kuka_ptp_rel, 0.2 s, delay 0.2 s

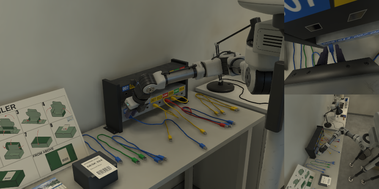R joints 45 81 -101 110 45 -71 74, 817 85 848, 57 0 -82, 0 -100 0, 24. Torso joints 665. Camera -183 848 1457, 71 -60 -38, -65 -76 -3

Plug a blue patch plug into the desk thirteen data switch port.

PTP_REL {A1 2.91, A2 2.06, A3 0.78, A4 6.32, A5 1.84, A6 -0.52, A7 -1.00}
